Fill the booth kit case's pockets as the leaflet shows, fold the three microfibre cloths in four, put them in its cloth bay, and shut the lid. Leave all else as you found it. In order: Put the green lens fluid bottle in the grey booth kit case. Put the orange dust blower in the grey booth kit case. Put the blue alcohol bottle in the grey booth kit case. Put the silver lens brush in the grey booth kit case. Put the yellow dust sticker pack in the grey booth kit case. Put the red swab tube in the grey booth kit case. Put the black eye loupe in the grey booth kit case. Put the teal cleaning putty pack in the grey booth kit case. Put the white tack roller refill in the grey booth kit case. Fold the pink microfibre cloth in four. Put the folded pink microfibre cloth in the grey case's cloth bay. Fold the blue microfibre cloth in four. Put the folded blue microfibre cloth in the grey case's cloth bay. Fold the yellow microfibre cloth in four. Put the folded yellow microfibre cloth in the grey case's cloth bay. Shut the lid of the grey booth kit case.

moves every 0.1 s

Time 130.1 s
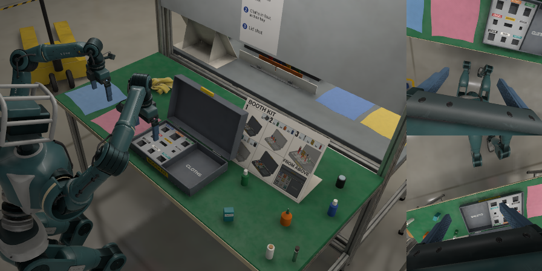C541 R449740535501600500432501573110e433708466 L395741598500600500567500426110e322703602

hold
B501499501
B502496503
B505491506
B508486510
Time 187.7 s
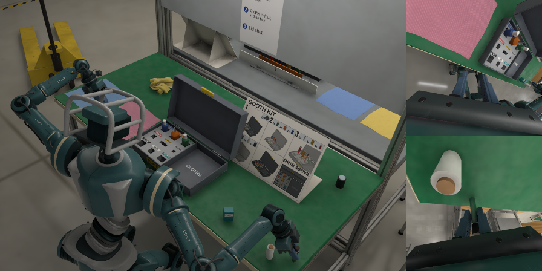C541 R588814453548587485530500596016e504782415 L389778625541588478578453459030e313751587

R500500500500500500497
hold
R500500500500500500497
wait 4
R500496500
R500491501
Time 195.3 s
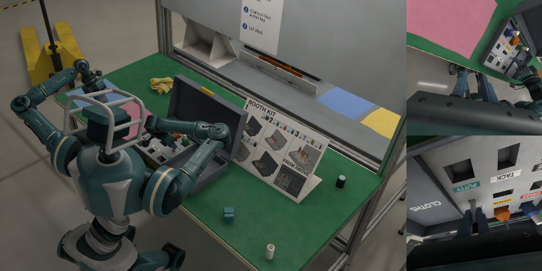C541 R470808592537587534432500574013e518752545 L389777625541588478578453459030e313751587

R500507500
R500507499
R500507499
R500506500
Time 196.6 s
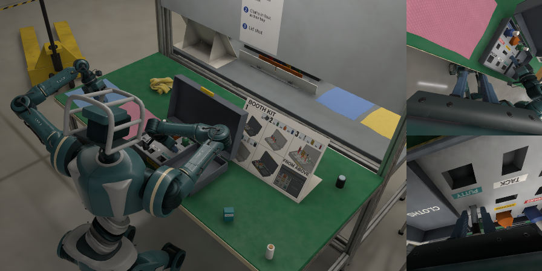C541 R470812592537587534432500574028e518754545 L389777625541588478578453459030e313751587

hold
R500498500
R500494499
R499489498
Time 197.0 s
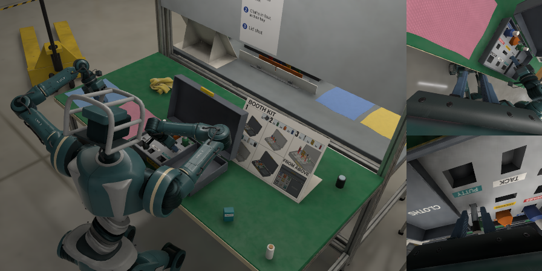C541 R470811592537587534432500574028e519754545 L389778625541588478578453459030e313751587

R497484498
R497480498
R497477497
R500477496
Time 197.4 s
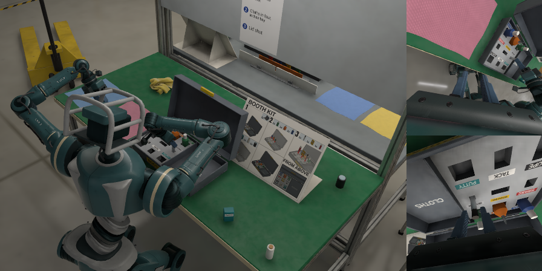C541 R469802591537587534432500574028e518750544 L389777625541588478578453459030e313751587

R504478495499500501503
R512481493498500502500
R519483491497500503503
R526485489496500503500
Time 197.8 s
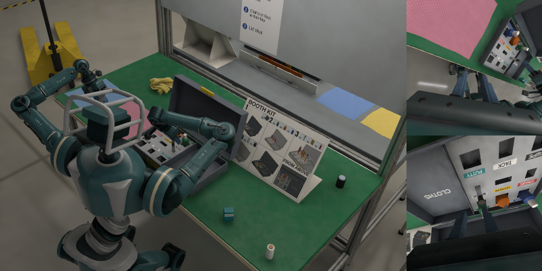C541 R475794587534589531432500574034e523746539 L389777625542588478578453459030e313751587

R529485488496500504503
R531485487496500504500
R530486488496500504503
R528488489496500504500
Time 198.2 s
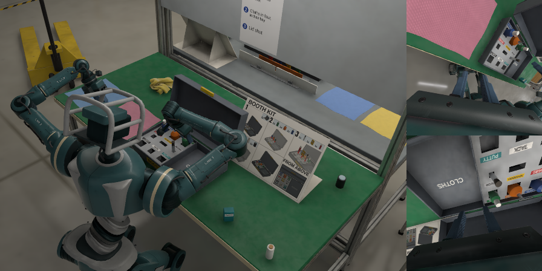C541 R487788582528592526432500573040e533746528 L389777624542588478578453459030e313751587

R524489491497500503500
R517492493498500502500
R510495496
R505498498499500501500
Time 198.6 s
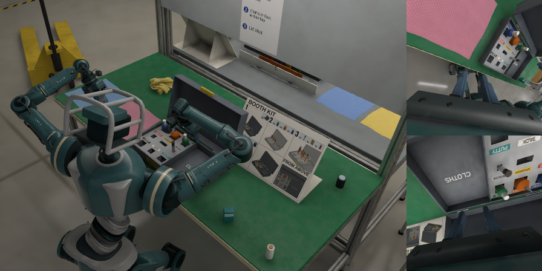C541 R493785580525594524432500573040e537747521 L389777625542588478578453459030e313751587

hold
R500500500
hold
hold
L501500502501499500500
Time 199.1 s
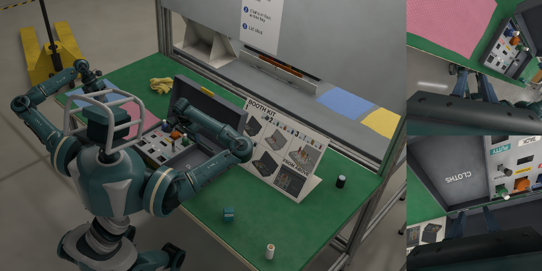C541 R494785580525594523432500573040e537747521 L389778625541588478578453459030e313751587

L503502508502496500500
L505504516503493500500
L508506525505490500500
L510507533507486500500
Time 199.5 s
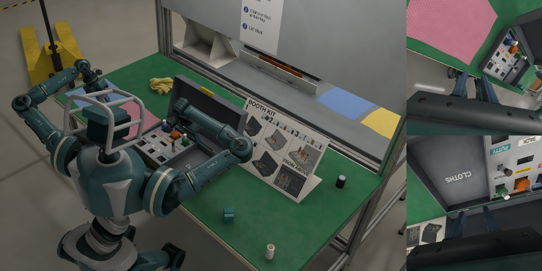C541 R494785580525594523432500573040e537747521 L391779631543589486582455465030e314750588

L511507542509483500500
L511508551511481499500
L512507558514480498500
L512506564516479498500e515491510
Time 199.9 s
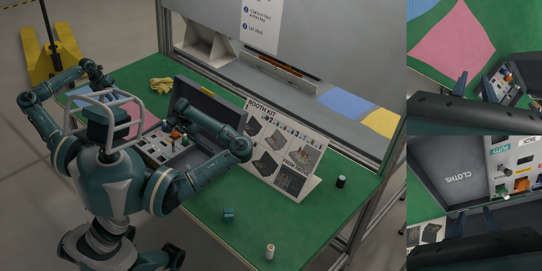C541 R494785580525594523432500573040e537747521 L396782651544589511589458480030e319748592

L511503568519478497500e517490511
L511500571521479495500
L512495571524482494500
L515491569525485493500
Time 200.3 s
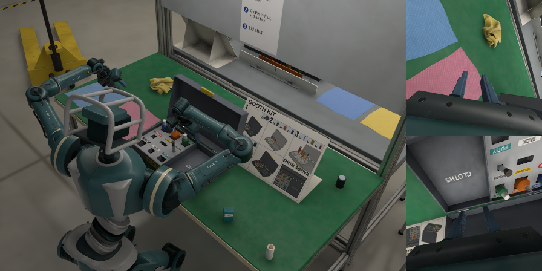C541 R494785580525594523432500573040e537747521 L400782680541578547590456494030e327745598

L519486564526489492500
L524483557527494491500e526498514
L531481547527500490500e527500514
L537482536526505491500e528501513
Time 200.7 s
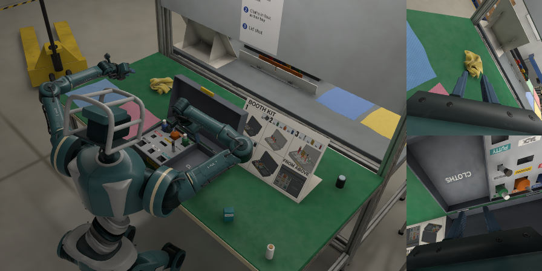C541 R494785580525594523432500573040e537747521 L410776703544550575585449484030e338744604

L542486526524510492500e529504513
L547489515521515494500e530506513
L549496504519519497500e530508512
L549503496517521501500e530509510
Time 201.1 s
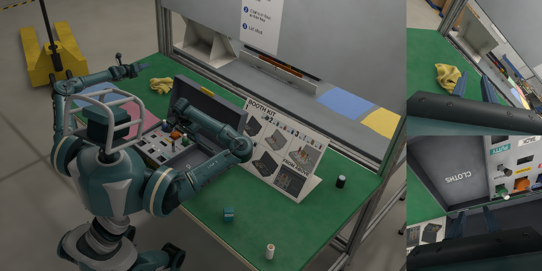C541 R494785580525594523432500573040e537747521 L429772710562522575574452453030e351746609

L547511488515523505500
L544518482513524508500
L539522479512524510500
L533526477510523512500
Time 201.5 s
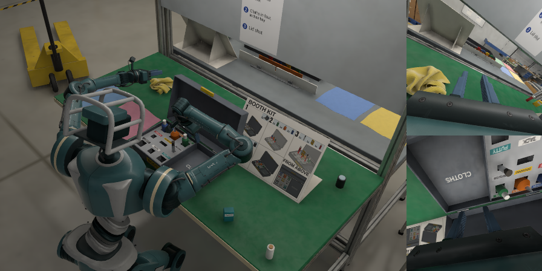C541 R494785580525594523432500573040e537747521 L448779703583517554556471423030e363749612

L527527476509521513500e522509503
L521526477507519513500e519510503
L516524480506516512500
L511521484504513510500
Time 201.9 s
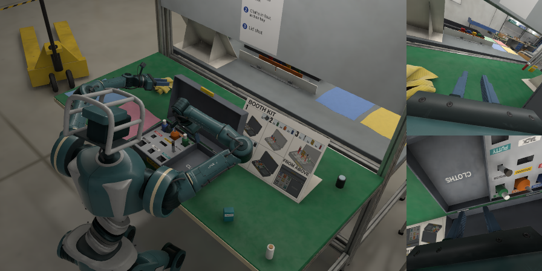C541 R494785580525594523432500573040e537747521 L457790694590529532536489407030e372753614

L508515487503510507500
L504510491502507505500
L502505495
L501502499500501501500
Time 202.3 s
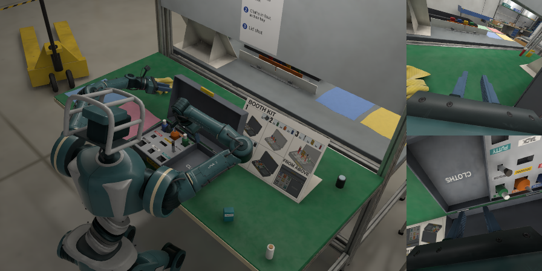C541 R494785580525594523432500573040e537747521 L459795690591535523527494404030e375754614

hold
hold
hold
R500499500 L500498500
R500495500e500492499 L500495500e500494500
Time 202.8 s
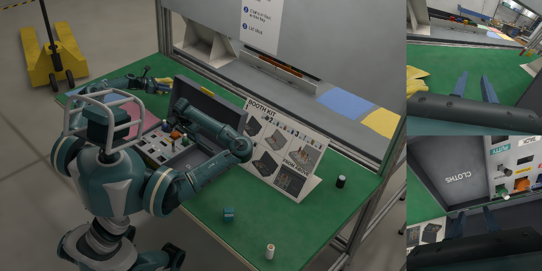C541 R494785580525594523432500573040e537747521 L460795690591535523526494404030e375754614

R500490500e500486499 L500489500e500489500
R500484500e500482499 L500484500e500483500
R500479500e500480500 L499479500e500479500
R500473500e499476500 L500474500e500475499
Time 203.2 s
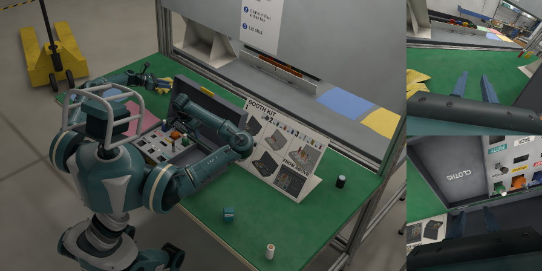C541 R494779580525594523432500573040e537740520 L460788690591535523527494404030e375748614

R500472500e499476500 L500473500e500475499
R500476500e499477500 L500476500e500477500
R500479500e500479500 L500478500e499479500
R500481500e500480500 L500480500e499480500
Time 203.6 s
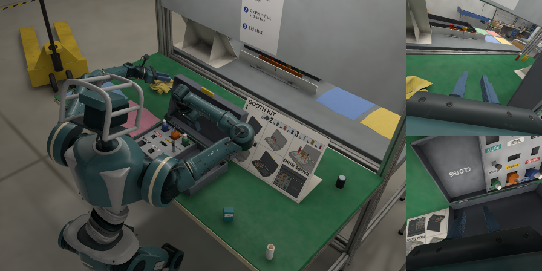C541 R494768580525594523432500573040e537730520 L459778690591535523526494404030e375738613

R500480500e500480500 L500480500e500480500
R500480500e500480500 L500480500e500480500
R500481500e500480500 L500481500e500480500
R500480500e500479500 L500480500e500479500
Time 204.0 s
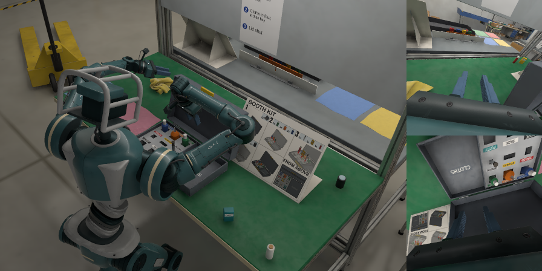C541 R494761580525594523432500573040e537722520 L460770690591535523526494404030e375729613

R500479500e500479500 L500479500e500479500
R500478500e500479500 L500478500e500479500
R500479500e500479500 L500479500e500479500
R500479500e500479500 L500478500e500478500
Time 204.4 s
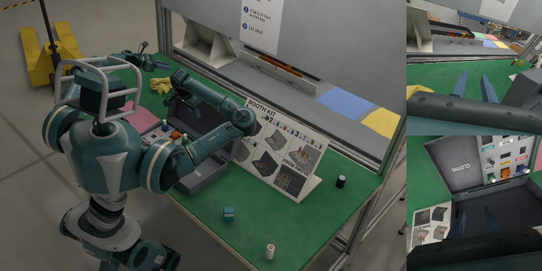C541 R494751580525594523432500573040e537713520 L459760690591535523526494404030e375721613

R500479500e500479500 L500479500e500479500
R500480500e500480500 L500480500e500480500
R500480500e500480500 L500481500e500480500
R500482500e500480500 L500482500e500481500
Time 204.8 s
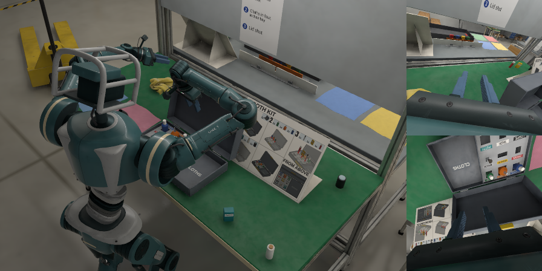C541 R494742580525594523432500573040e537704520 L459752690591535523527494404030e375712613

R500485500e501482500 L501485500e500483501
R500490500e501487500 L500490500e500488501
hold
hold
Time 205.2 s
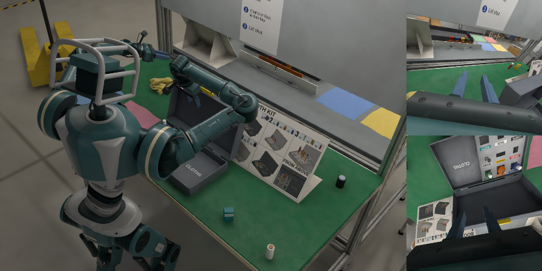C541 R494738580525594523432500573040e537699520 L459747690591535523526494404030e375707614

hold
hold
hold
hold
L500501500
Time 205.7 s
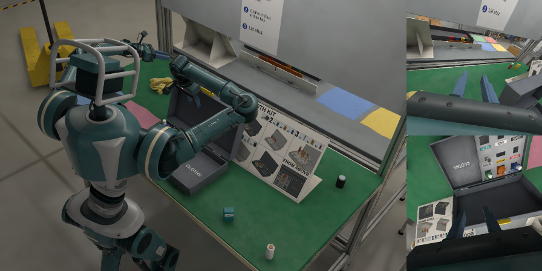C541 R494738580525594523432500573040e537699520 L459747690591535523526494404030e375707614

R500499500e499501500 L500503500e500503500
Re499503500 L500506500e500506500
Re498505500 L500508500e501508500
Re498505500 L501509500e500510500
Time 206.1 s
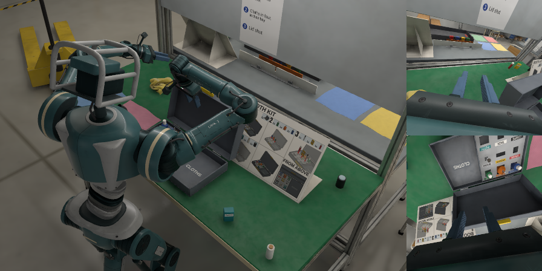C541 R494738580525594523432500573040e537700520 L459750690591535523527494404030e375709614

R500499500e498507500 L501512500e500512500
Re497507500 L500514500e500514500
Re497509500 L500517500e500516500
Re497510500 L500517500e500518500
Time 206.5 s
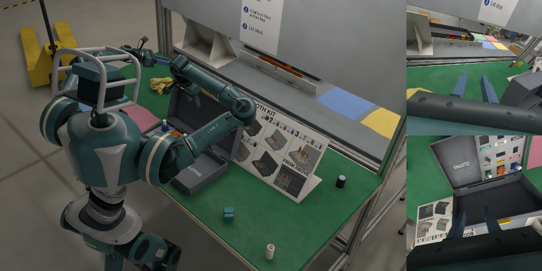C541 R494738580525594523432500573040e536703520 L460755690591535523527494404030e375715614

Re496510500 L500519500e500519500
Re496511500 L500520500e500521500
Re495511500 L500521500e500521500
Re495511500 L499522500e500522500
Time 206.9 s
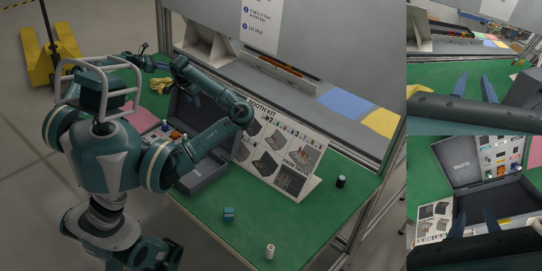C541 R494738580525594523432500573040e534708520 L460764690591535523527494404030e375724614

Re495512500 L500523500e500522500
Re495512501 L500523500e500522500
Re495511501 L500523500e500523500
Re494511500 L500523500e500522500
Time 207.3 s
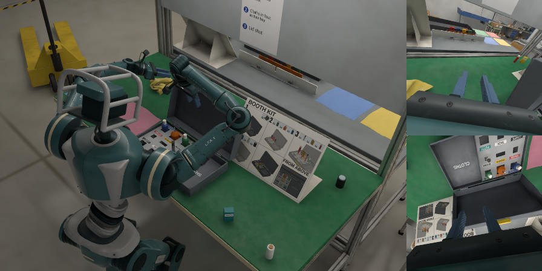C541 R494738580525594523432500574040e532713520 L460774690591535523526494404030e375733614

R500500501e494512500 L500522500e500522500
Re494512501 L500522500e500522500
Re494511501 L500520500e500521500
Re494511500 L500520500e500520500
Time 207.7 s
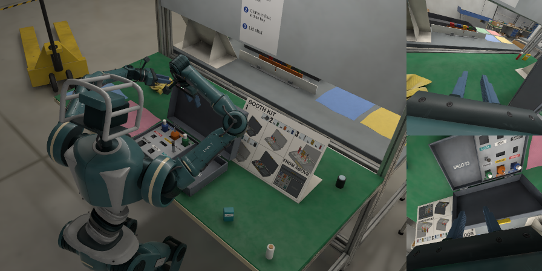C541 R494738580525594523432500574040e530718521 L459783690591535523526494404030e375742614

Re493509498 L500518500e500519500
R500500500e492507497 L500517500e500518500
Re492506496 L500515500e500517499
R500501500e493505496 L500513500e500514500
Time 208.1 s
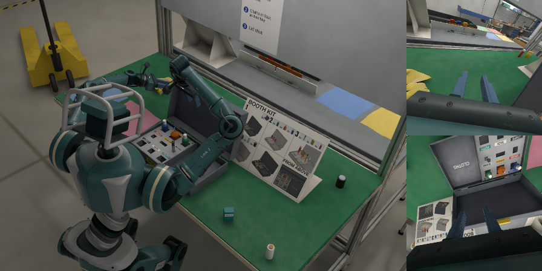C541 R493738580525594523432500574040e526721520 L459790690591535523527494404030e375750614

Re495503497 L500511500e500511500
Re497502497 L500509500e500509500
L500507500e500507500
R500501500 L500505500e500504500
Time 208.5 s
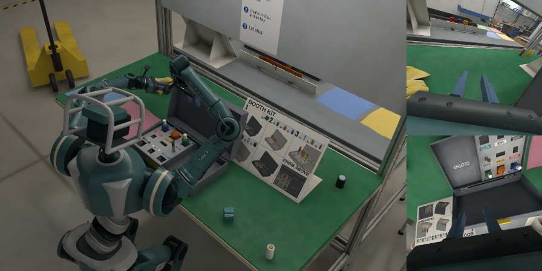C541 R494738580525594523432500574040e525722519 L459794690591535523526494404030e375754614

Le500502500
hold
hold
hold
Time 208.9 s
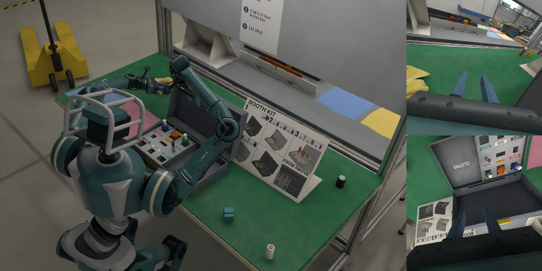C541 R494738580525594523432500574040e524722519 L460795690591535523526494404030e375754614

L500500500
B500500501
B498498507
B496493520
B494487535
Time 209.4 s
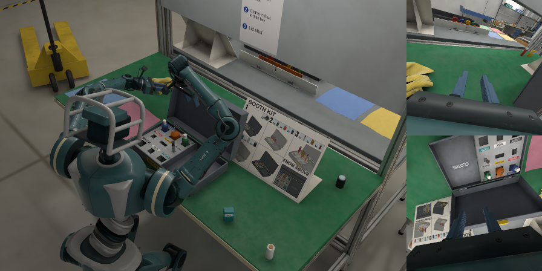C541 R492738581524594524430500571040e525722520 L454795690590535526530494405030e373754612

B492482549
B490478560
B488475569
B487473574
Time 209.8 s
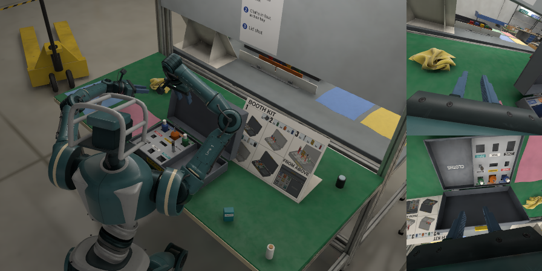C541 R482738585519594528418500557040e526722531 L425795686584535542547494412030e362754596

B487473576
B488473574
B489475570
B490477563
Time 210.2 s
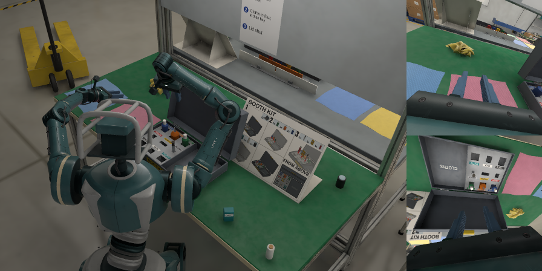C541 R471738588513594531408500539040e525722544 L394795674573535559564494424030e350754572

B491481554
B493485541
B495491527
B498496512
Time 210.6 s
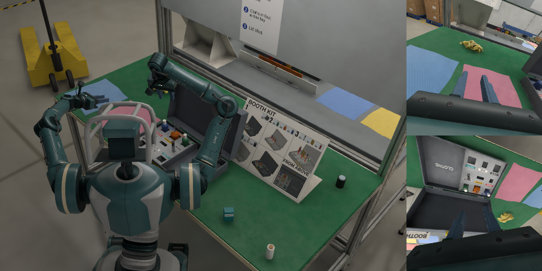C541 R465738589510594532404500529040e523722552 L380795666567535566572494431030e346754558

B500499503
B500500501
B499499503
B499498506
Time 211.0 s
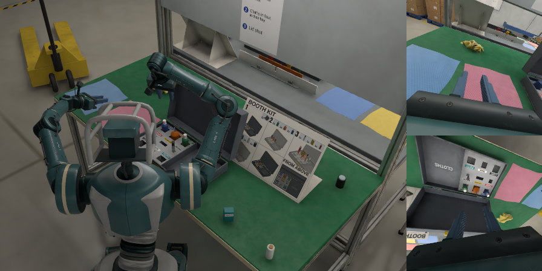C541 R464738589509594533404500528040e522722553 L378795666566535567573494431030e346754557

B499497507
B498497508
B498496510
B498496511
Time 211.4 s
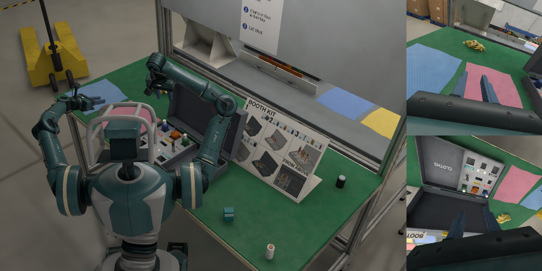C541 R463738589509594533403500525040e522722554 L375795663564535568574494433030e345754554

B498496512
B497496513
B497495515
B497494516
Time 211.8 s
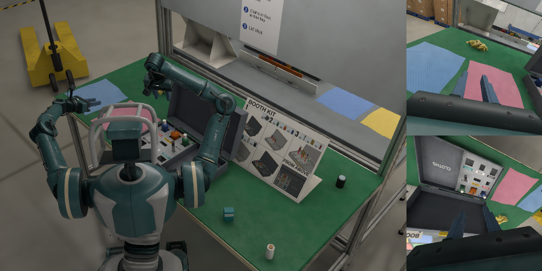C541 R460738589507594533402500522040e521722556 L369795660561535571577494436030e344754550

B497494516
B497494517
B497494518
B497494518
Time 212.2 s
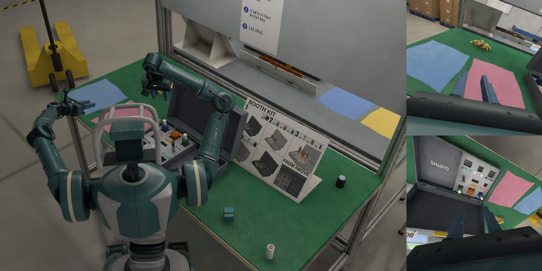C541 R458738589506594533401500517040e520722559 L363795655558535574580494440030e344754544

B497493518
B496493518
B496493518
B497494518
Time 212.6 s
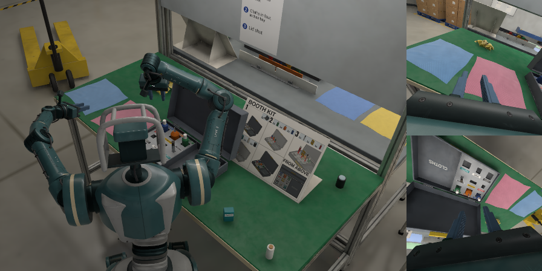C541 R455738588504594534401500511040e518722562 L357795649554535577583494445030e343754537

B497494518
B497494518
B497494517
B497494516
